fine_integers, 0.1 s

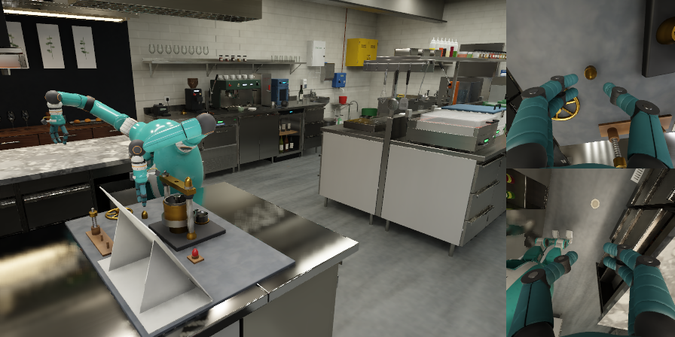R 364 -382 257, -1 -1 -100, 16 -99 0, 37, tips 0 -28 145, 12 26 147, -12 27 147. L 398 341 94, 0 0 -100, 49 87 0, 37, tips 0 27 146, 12 -26 147, -12 -26 147. Base. Camera 1219 1501 658, -78 -55 -30, -58 82 0
36436,-38158,25717,31256,2582,-92,3742,0,-2791,14546,1151,2640,14665,-1151,2682,14657,39808,34136,9354,7978,30383,54,3673,0,2747,14556,1151,-2624,14681,-1151,-2648,14691,0,0,0

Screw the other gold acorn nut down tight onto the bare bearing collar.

36431,-38173,25727,31256,2583,-93,3783,0,-2819,14540,1152,2649,14659,-1152,2673,14662,39900,34174,8754,8014,30364,47,3700,0,2743,14567,1151,-2660,14689,-1152,-2634,14701,1,0,0
